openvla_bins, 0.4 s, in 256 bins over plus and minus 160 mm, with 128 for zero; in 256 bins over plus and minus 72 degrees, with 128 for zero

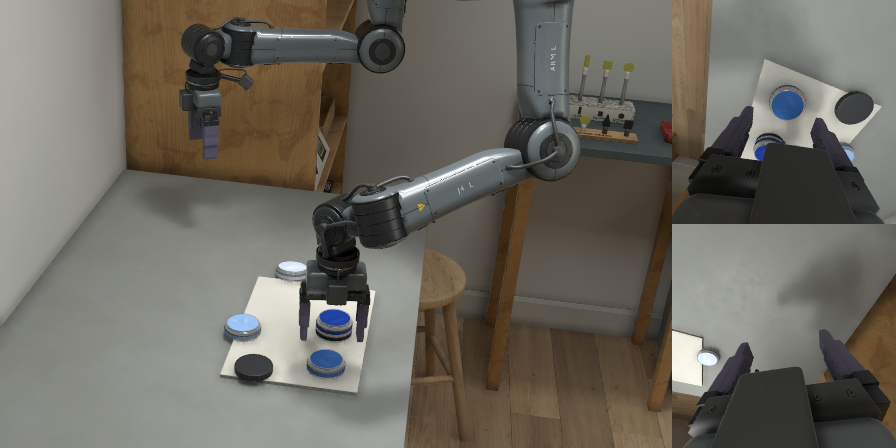R -273 -166 2085, -7 89 45, -38 -44 81, 94. L -7 177 1685, -7 89 46, -100 -4 -8, 82. Base. Camera 1009, 7 -89 -46

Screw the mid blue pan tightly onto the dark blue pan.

128 128 128 128 128 128 255 122 150 136 128 128 128 223 128 128 128
